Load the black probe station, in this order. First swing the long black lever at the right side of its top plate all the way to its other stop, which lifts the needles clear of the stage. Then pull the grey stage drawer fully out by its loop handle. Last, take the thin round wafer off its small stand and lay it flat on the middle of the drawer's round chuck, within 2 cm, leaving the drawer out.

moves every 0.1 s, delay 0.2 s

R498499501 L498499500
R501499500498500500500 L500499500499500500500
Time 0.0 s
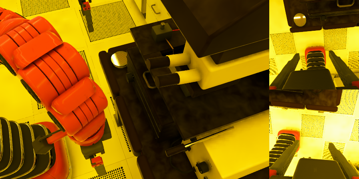C557 R479641296500600500535500406080e444579329 L459648417500600500535500406080e414585436

R505500499496500500496 L503500501497499500496
R513502499493501500500 L509501501493498499500
R523506498489502500496 L514502501489497499496
R532510498485503498500 L521503502485496498500
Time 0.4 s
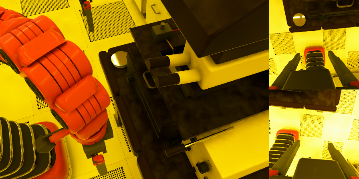C557 R481641295500600497535497406076e444579330 L460648417500600498535498406076e415585437

R541515498482502496496 L526504502482495498496e513499524
R543520500483501492500 L528505503480494497500e514499527
R541523503487499488496 L528504505480493497496e513501527
R534525505493497484500e494531514 L526504504480492496500e512513526
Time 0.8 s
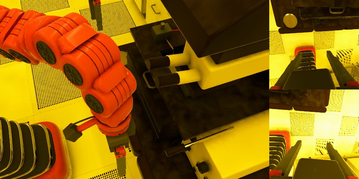C557 R491645295501598482532482407068e450584335 L467650417501598482539483409068e419588443

R527525507499496481496 L525506505480491496496
R521516501502497480500 L520506506483492496500
R514509500503498485496 L514504505488494496496
R507506502502497490500e484560467 L508503504493496497500
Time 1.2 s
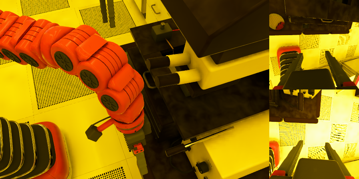C557 R506655297520594473530468410060e450593340 L479652419508589456547458423060e423590453

R504507504502496493500e485561461 L506502502494497497500
R502512507502495494500e483555459 L505502503495497498500
R501518511503493495500e484542464 L505503502494497498500
R502514508504495494496e487527470 L505503504494496498496
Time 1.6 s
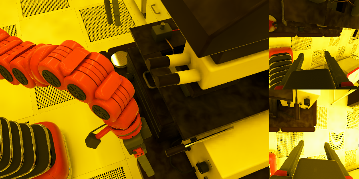C557 R510656296533591475526466409056e445605334 L482654421513584447549448430056e423597457

R506511505507496490500e483525463 L507507507491493496500
R509514506510495486496e477530455 L509511510488490493496
R510518507513494483500e473537449 L508514513486488491500
R509519508514493482500e472540453 L505516513486486490496
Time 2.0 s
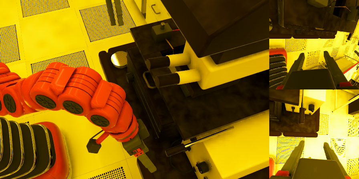C557 R512662299542589482529468410048e439618321 L485656423519578441551441438048e422602461

R508516509515493481500e473543458 L501517515487485490500
R507515509515493481500e474543467 L497519516489484489496
R507513508516494481500 L493521517491483489500
R506513508515495481500 L490522516492482489496
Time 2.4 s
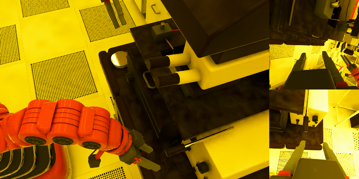C557 R516669302561580500530477407048e429631305 L487662428539565435553426458040e414624464

R505512508515495481500 L487523516494482489500
R504513507515496481500 L485524515495481490500e460561480
R504511507515496481500 L483524515497481490500e455558484
R503511507514497481500 L481524513498481490500e450553485
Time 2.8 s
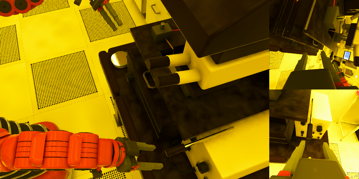C557 R519674305576563518532487406048e420645297 L484670434561553441549416476036e401648456

R502510507512498482500 L479522513499482490500
R501508506511499484500 L478522513499481489500
R501504504508499488500 L478522514500481489500
R501503502506500492500 L477523513500481489500
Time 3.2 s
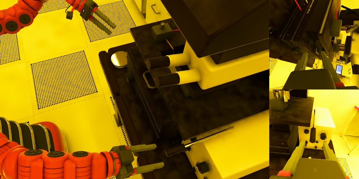C557 R520679308586541530534497406048e414659297 L477678439579543457543410489036e384667449

L477522513501481490500
L476522514501480490500e455525462
L475521514502480489500e457522462
L475521514502481489500
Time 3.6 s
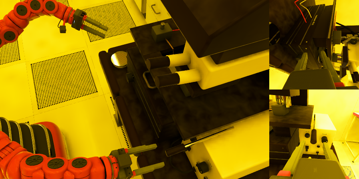C557 R521680308589531533534500406048e412666300 L469687444592533477533406498036e366679438

L476520512502482490500
L479516511502484491500e466515484
L484511509502488493500e473511494
L489507506502492495500e482507501
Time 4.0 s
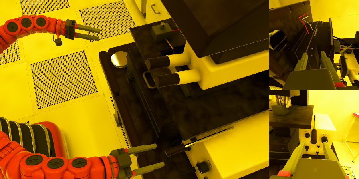C557 R521680309589531533534500406048e412666300 L460695449598521499521402502036e352686426

L494504504501495497500e491504501
Le497502499
hold
hold
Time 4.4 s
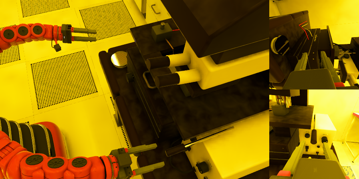C557 R521680309589531533534500406048e412666300 L457697451598516508515401501036e344689425

hold
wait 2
R497497501 L498498501
hold
hold
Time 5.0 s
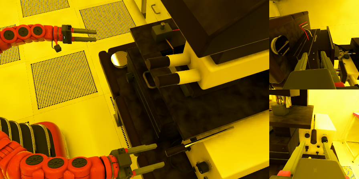C557 R521680309589531533534500406048e412666300 L457697450598515509515401502036e344689425

L498498500
hold
hold
R503500502
R510503504500500499496
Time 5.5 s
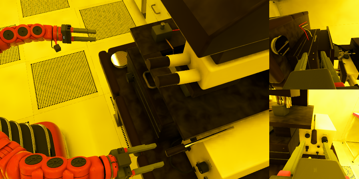C557 R520680309589531533534500406048e412666300 L457697451598515509515401502036e343689424

R520507508
R527509510500500500496
R530510512500500500496
R527509511499500500496
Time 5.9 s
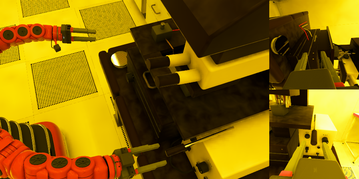C557 R524681310589530533535500406044e415667301 L457697450598515509515401502036e343689424

R519506508499501500496
R511502505499501501500
R504501503
hold
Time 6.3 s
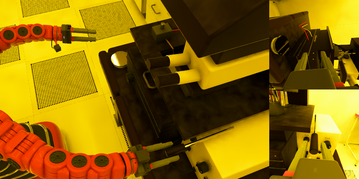C557 R534685314589530534536500407036e425664306 L457697451598515509515401502036e343689424

hold
R499498500500500500496
hold
R499498500500500500496
